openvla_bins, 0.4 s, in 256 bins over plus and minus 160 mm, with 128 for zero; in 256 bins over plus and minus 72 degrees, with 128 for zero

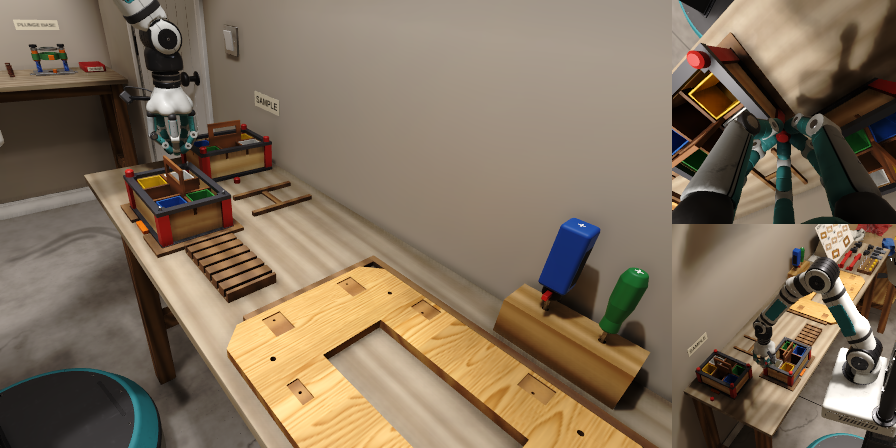R -397 -189 977, -7 86 51, 76 -28 58, 13, tips 0 -15 146, 13 -4 146, 8 11 146, -9 12 146, -14 -5 145. Base. Camera 484, 7 -86 -51

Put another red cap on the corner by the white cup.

146 138 125 128 128 128 0 128 128 128 128 128 128 128 128 128 128 128 128 128 128 128 128 128 128
